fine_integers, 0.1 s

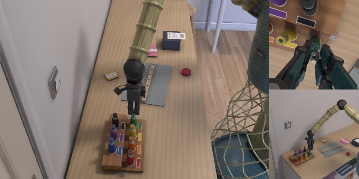R 780 -33 123, 1 0 -100, -36 -93 0, 16. Base. Camera 1066 863 1080, -23 -71 -67, -95 31 0
77988,-3294,12292,30869,-5742,95,1650,0,0,0

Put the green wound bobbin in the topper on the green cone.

78056,-3328,11966,30870,-5744,104,1280,-4,2,-2
